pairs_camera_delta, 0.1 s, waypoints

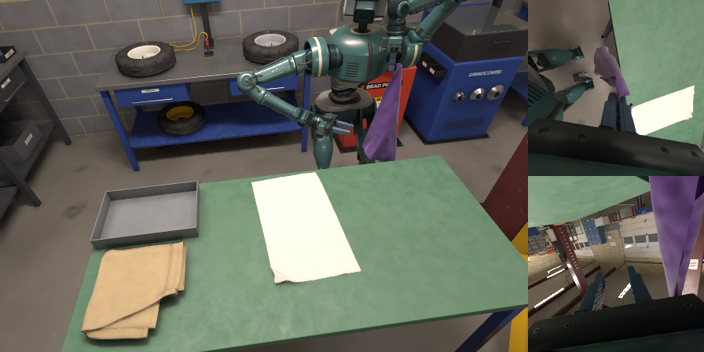R 362 -197 1395, 87 30 -39, 48 -61 63, 37. L 504 -428 1294, 8 85 52, -31 51 -80, 3. Base. Camera 1823, -5 -73 -69

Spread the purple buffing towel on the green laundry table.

R: position x=+18 y=-8 z=+10 rotation rx=+0.1 ry=+1.0 rz=+1.0 grip=-3 | L: position x=+12 y=+0 z=+0 rotation rx=+0.3 ry=-4.3 rz=-3.1 grip=-1 | base forward=+0 left=+0 turn_left=+0.0
